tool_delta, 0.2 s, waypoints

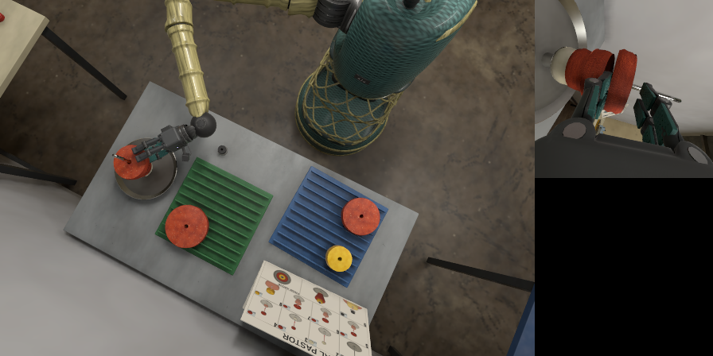R -433 1056 219, -90 8 -43, -8 -100 -4, 48. Base. Camera 1229, -1 99 13, 100 1 0

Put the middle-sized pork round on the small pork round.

R502499484498500500498 B500500500
